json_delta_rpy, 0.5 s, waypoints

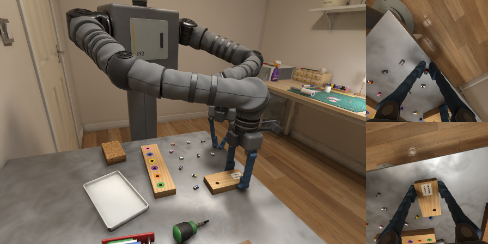R 639 -16 23, 0 0 -100, 95 -31 0, 59. L 467 91 13, 0 0 -100, 90 43 0, 8. Camera 913 -455 413, -71 57 -41, 61 79 4

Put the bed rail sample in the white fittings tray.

{"right": {"position": {"x": -2.7, "y": -5.5, "z": 35.0}, "rotation": {"roll": -0.1, "pitch": 0.7, "yaw": -3.0}, "grip": 0.38}, "left": {"position": {"x": -2.9, "y": -13.4, "z": 45.8}, "rotation": {"roll": 0.7, "pitch": -2.7, "yaw": -4.5}, "grip": 0.05}}
